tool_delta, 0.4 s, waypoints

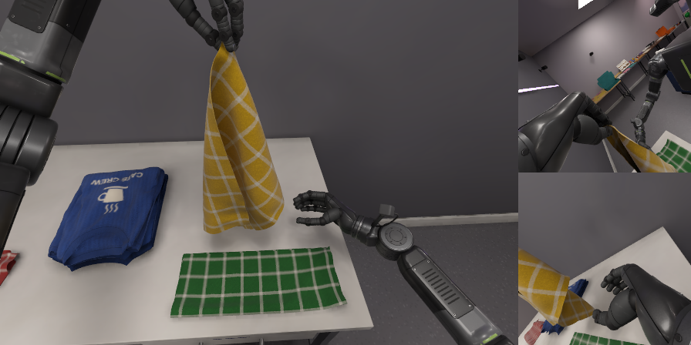R 106 509 372, -98 17 -2, -2 0 100, 44, tips 15 17 124, 21 76 125, 4 76 125, -13 77 122, -28 79 109. L -46 108 373, 47 87 -16, -82 50 28, 0, tips 14 -37 125, 20 -52 126, 4 -48 126, -12 -47 122, -27 -49 109. Base. Head -3 45. Camera 1484, 0 70 71, 100 0 0

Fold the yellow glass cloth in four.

R500500500500500500499t500500500i500500500m500500500r500500500l500500500 L500500500t504477491i499512496m500507496r500499500l500500500 B500500500
